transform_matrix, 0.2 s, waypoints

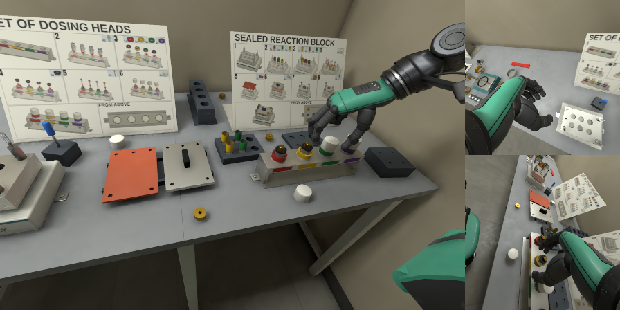R 389 -406 143, 0 0 -100, 58 81 0, 49, tips 15 15 124, 24 79 125, 7 79 126, -10 40 66, -22 39 59. L 616 381 336, -5 -36 -93, -84 -48 23, 44, tips 15 -17 124, 21 -76 125, 4 -76 125, -12 -76 122, -28 -78 110. Base. Head -26 30. Camera 182 -39 390, 64 -38 -67, -43 -90 10
right matrix: -0.813 0.582 0.003 0.389 0.582 0.813 0.003 -0.406 -0.001 0.004 -1.000 0.143; gripper: 0.049; thumb: 0.015 0.015 0.124; index: 0.024 0.079 0.125; middle: 0.007 0.079 0.126; ring: -0.010 0.040 0.066; little: -0.022 0.039 0.059
left matrix: 0.536 -0.843 -0.051 0.616 -0.797 -0.485 -0.360 0.381 0.279 0.234 -0.931 0.336; gripper: 0.044; thumb: 0.015 -0.017 0.124; index: 0.021 -0.076 0.125; middle: 0.004 -0.076 0.125; ring: -0.012 -0.076 0.122; little: -0.028 -0.078 0.110
base: 0.000 0.000 0.000
head: -0.452 0.525

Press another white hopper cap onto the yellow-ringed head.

right matrix: -0.986 0.165 -0.004 0.366 0.165 0.986 0.003 -0.361 0.004 0.002 -1.000 0.093; ring: -0.010 0.040 0.065; little: -0.021 0.039 0.059
left matrix: 0.536 -0.843 -0.051 0.615 -0.797 -0.485 -0.360 0.381 0.279 0.234 -0.931 0.336; thumb: 0.015 -0.017 0.125; little: -0.028 -0.079 0.110
base: 0.000 0.000 0.001
